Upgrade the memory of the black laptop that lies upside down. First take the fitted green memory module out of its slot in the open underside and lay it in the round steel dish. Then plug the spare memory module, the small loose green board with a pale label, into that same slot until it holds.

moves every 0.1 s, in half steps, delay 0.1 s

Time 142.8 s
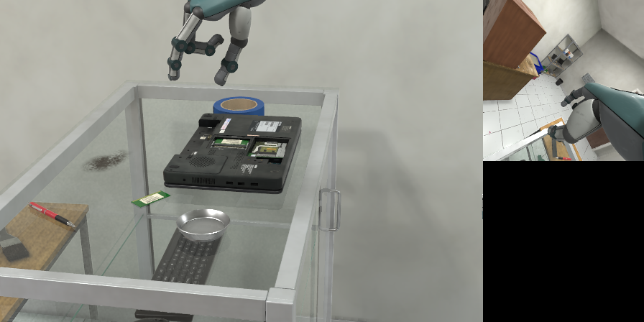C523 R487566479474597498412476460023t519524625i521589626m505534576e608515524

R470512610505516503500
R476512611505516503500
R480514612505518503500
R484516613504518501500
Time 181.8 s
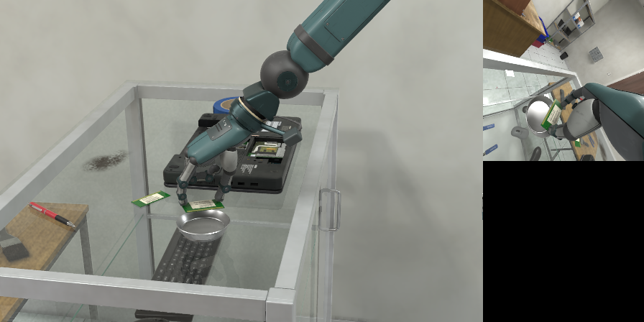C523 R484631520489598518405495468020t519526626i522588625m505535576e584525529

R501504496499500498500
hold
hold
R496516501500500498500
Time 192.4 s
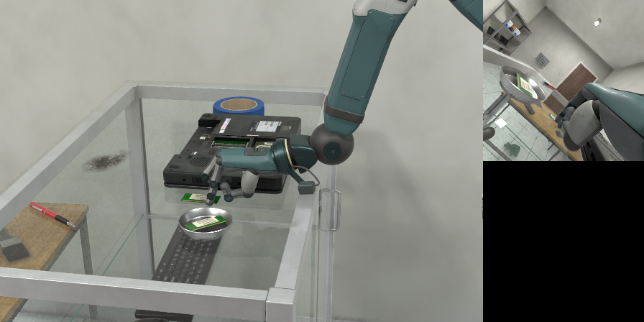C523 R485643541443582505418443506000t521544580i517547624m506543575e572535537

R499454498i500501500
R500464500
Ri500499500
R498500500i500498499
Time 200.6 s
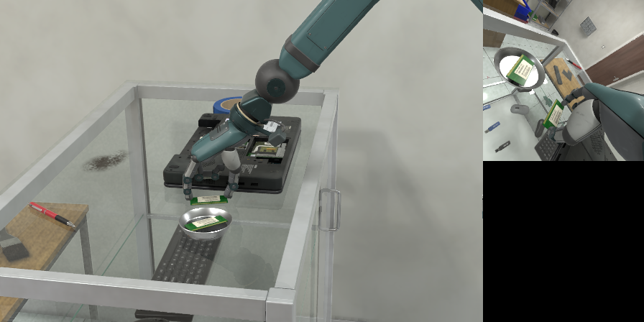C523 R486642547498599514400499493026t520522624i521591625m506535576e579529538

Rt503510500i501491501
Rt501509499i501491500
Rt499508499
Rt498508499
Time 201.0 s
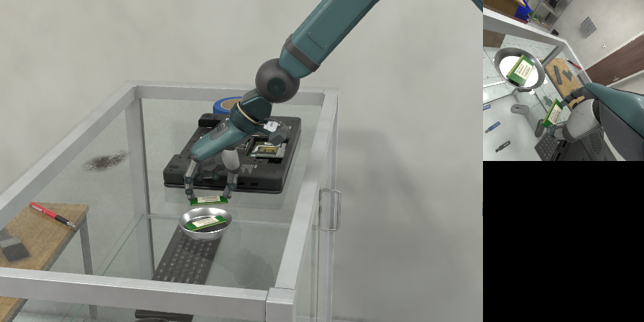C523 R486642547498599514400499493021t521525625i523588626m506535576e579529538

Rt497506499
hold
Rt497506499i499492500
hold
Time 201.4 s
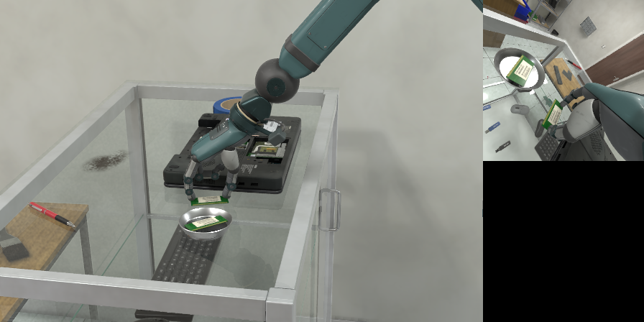C523 R486642547498599514400499493021t520525625i523587626m506535576e579529538

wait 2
R501504502
R501502502
hold
R500502500
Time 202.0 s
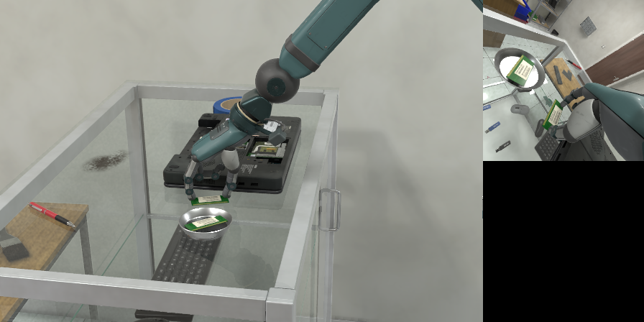C523 R486642547498599514400499493021t518525625i522587626m506535576e579529538

R500500500
hold
R500498500t503506499
R500496500t504506499
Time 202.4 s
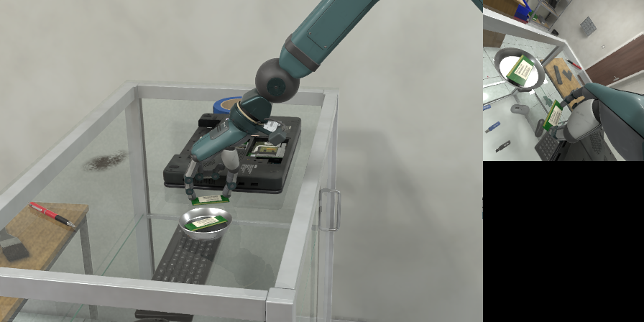C523 R486642547498599514400499493021t517525625i522587626m506535576e579529538

R500496500t505506499
R500494500
R500492500t501506499
R500492500t499507499
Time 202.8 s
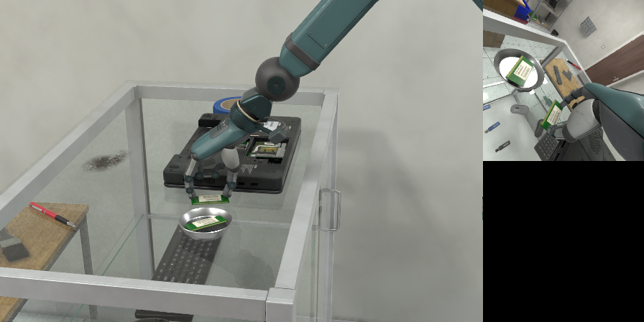C523 R486641547498599514400499493022t521524625i522587626m506535576e580528538

R500492500
R500494500
hold
hold
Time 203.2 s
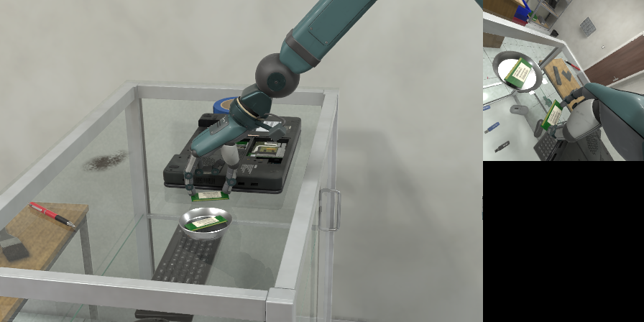C523 R486639547498599514400499493021t520524626i522587626m506535576e580528538

hold
R501478502499500504500
R503452505500502508500
R507434522502504519500
R510432544504508526500
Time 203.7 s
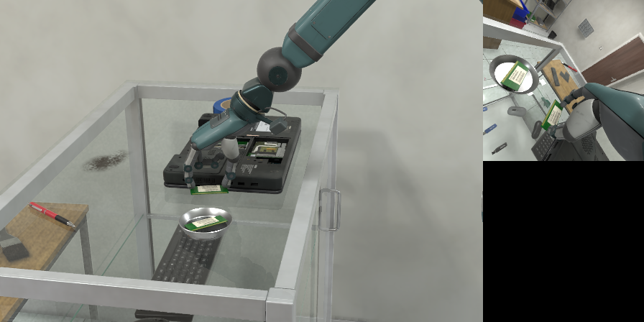C523 R486635547496599514400496493021t520524626i522587626m506535576e583526538

R514444573506512528500
R514462596507516524500
R516482608506520518500
R519494611504520509500
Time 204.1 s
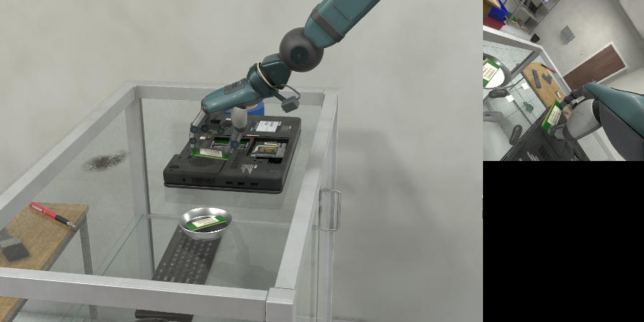C523 R488622563478596520403477503021t520524626i522587626m506535576e593520542

R523506612502520500500
R523512612502520492500
R526522609497518485500
R524530600493518478500
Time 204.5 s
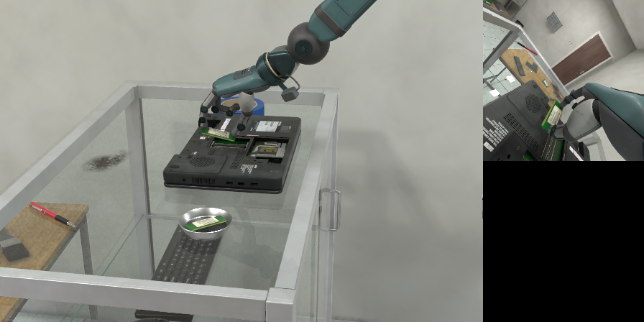C523 R491623583480595523404476515021t520524626i522587626m506535576e592522547

R517530576489514475500
R510528552489508475500
R506522528492504480500
R501516513495502486500
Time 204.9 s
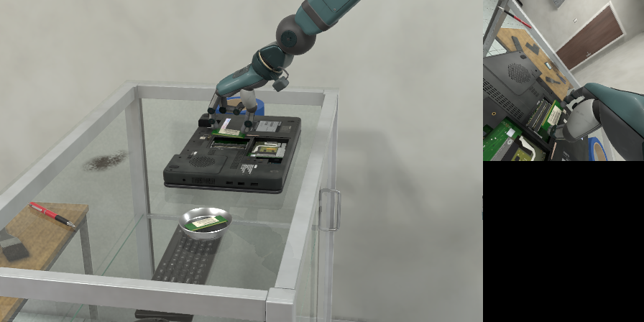C523 R495630599499598518403494525021t520524626i522587626m506535576e588526554

R501508504497500493500
hold
hold
hold
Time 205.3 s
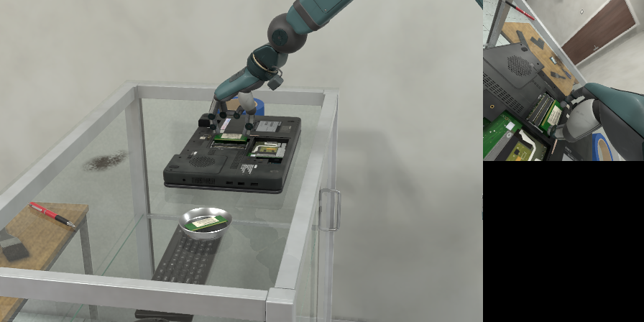C523 R496632600505599515403501525021t520524626i522587626m506535576e586528556

R500502502
R498506501
R498508501
R500508500
R502506500
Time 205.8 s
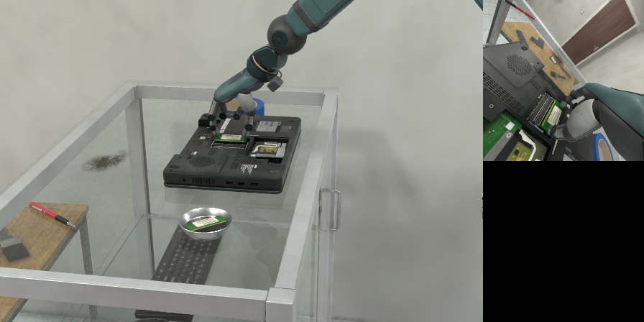C523 R496633600505599516403501525021t520524626i522587626m506535576e585528556

R500506500
R500506500
R500506500
Rt500502500
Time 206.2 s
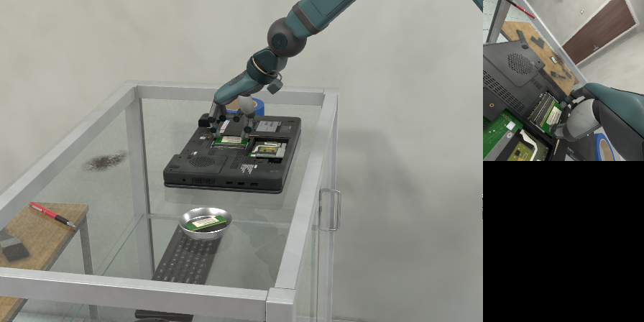C523 R495634600505599516403501525017t520528625i522585626m506535576e585529556

Rt499501500i500494500
Rt499500500
Rt499499500
hold
R502506499
hold
R501506496
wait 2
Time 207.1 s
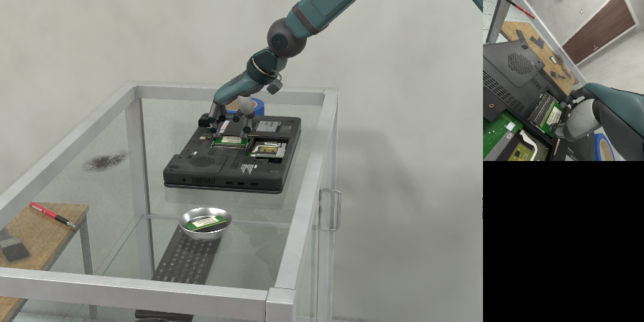C523 R495634600505599516403501525016t519529625i522585626m506535576e585529556

Rt500501500
Rt501504500i500494500
Rt501505500
Rt502505500
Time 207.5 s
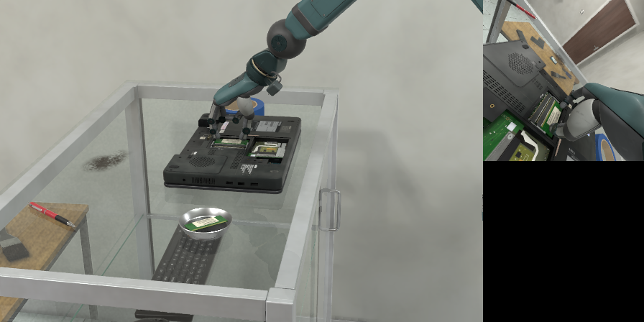C523 R495634600505599516403500525015t519530625i522584626m506535576e585529556

hold
Rt503491500i500506500
Rt505492500i500508500
Rt506492499i500509499
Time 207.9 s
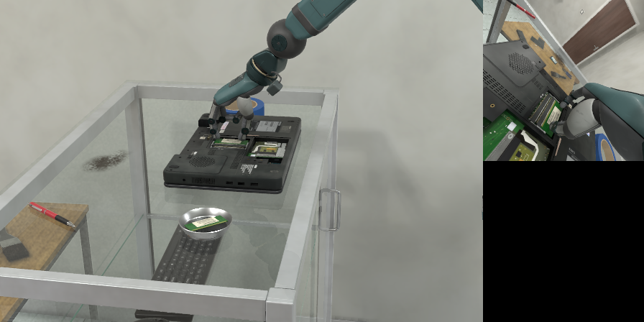C523 R495634600505599515403501525016t521530625i522586626m506535576e585529556

Rt504490500i500509499
Rt500488500
R498500500t494488500i501508499
Rt489490500
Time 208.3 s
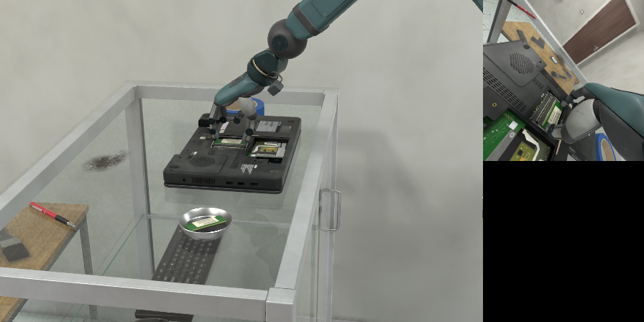C523 R496634600505599515403501525026t525521624i522590626m506535576e585529556

Rt488496500i502508499
Rt488501500
Rt498504501
Rt505504501i502505499
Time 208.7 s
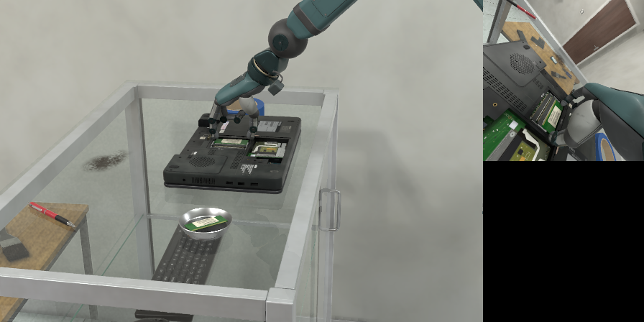C523 R496634600505599515403501525029t512519624i522591626m506535576e585529556

Rt508503500i502504499
Rt509503500i501504499
Rt510504499i500503500
R498498500t506502500i499502501
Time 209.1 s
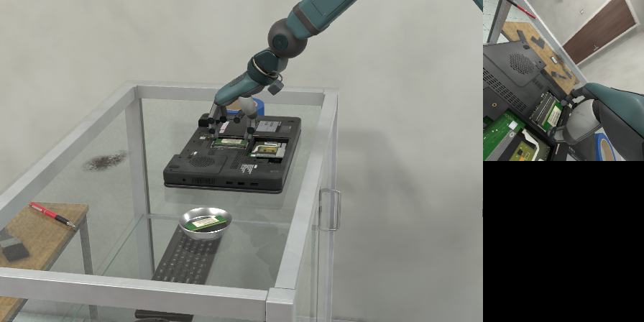C523 R496634600505599515403501525025t521523625i523590625m506535576e585529556

R498492501t500499500i498500501
R497484503t497499500i498500500
R500478502t496499500
R502482500
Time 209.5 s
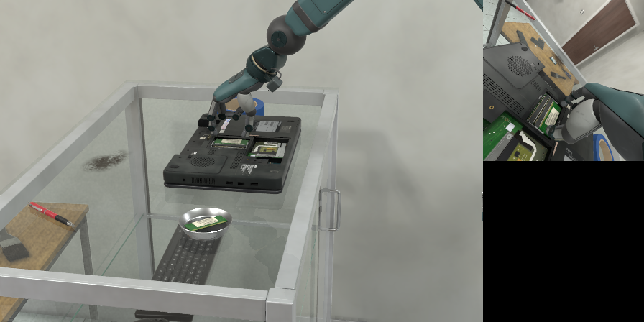C523 R495632600505599515403501525025t522523625i521590626m506535576e585528556

Rt498500500
hold
hold
R494506499502496500500t498493497i495493491m501509498
